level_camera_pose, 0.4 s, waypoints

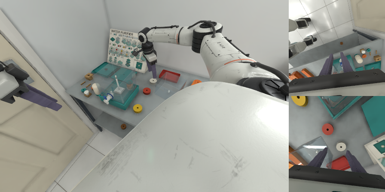R 58 452 619, 20 98 7, -34 1 94, 77. L -334 309 232, 17 97 20, -77 0 63, 30. Base. Head -49 49. Camera 569, 0 75 66, 100 0 0
R514613405520598507466501594077 L417577308517597520423500563030 B500500500 E500500

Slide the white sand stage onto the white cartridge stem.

R518625413520598506469500595077 L417577308517597520423500564030
